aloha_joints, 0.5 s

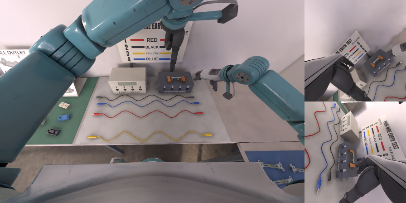R joints 38 56 -32 118 48 -68 -10, 508 -290 189, 29 -29 -91, 70 71 0, 92, tips 15 -12 123, 19 106 124, 4 84 123. L joints 95 -3 -63 94 50 -115 78, 457 -68 383, 0 0 -100, -100 0 0, 72, tips 15 12 123, 15 -105 124, 6 -44 74. Torso joints 346. Base. Head -1 56. Camera 126 -1 588, 56 -1 -83, -1 -100 0
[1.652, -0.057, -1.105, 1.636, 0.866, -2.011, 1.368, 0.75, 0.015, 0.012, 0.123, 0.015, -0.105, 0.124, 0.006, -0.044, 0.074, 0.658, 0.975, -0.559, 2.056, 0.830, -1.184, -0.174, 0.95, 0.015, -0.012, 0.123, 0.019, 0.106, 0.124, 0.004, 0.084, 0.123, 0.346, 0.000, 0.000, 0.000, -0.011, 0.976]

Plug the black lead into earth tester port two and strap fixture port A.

[1.652, -0.058, -1.105, 1.636, 0.866, -2.010, 1.368, 0.75, 0.015, 0.012, 0.123, 0.015, -0.106, 0.124, 0.006, -0.044, 0.075, 0.658, 0.974, -0.559, 2.056, 0.830, -1.184, -0.175, 0.75, 0.015, -0.012, 0.123, 0.016, 0.106, 0.124, 0.006, 0.044, 0.076, 0.346, 0.000, 0.000, 0.000, -0.014, 0.976]
